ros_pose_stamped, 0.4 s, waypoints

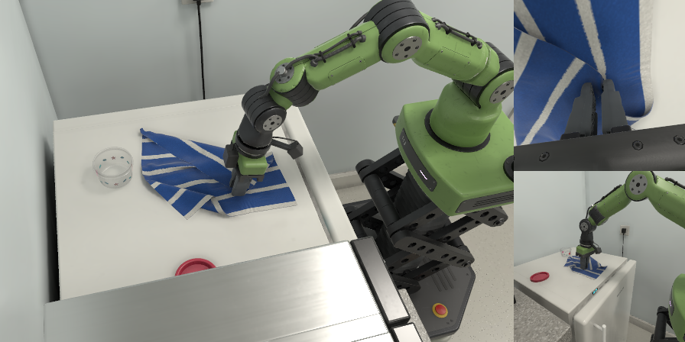R 552 36 16, 17 -1 -98, 5 100 0, 12. Camera 744 668 882, -22 -59 -78, -96 26 7
pose: {position: {x: 0.5524, y: 0.0365, z: 0.0162}, orientation: {x: 0.026, y: 0.996, z: -0.002, w: 0.087}}
gripper: {position: 0.0123}

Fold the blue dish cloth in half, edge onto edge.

pose: {position: {x: 0.5526, y: 0.0366, z: 0.0150}, orientation: {x: 0.026, y: 0.996, z: -0.003, w: 0.086}}
gripper: {position: 0.0063}
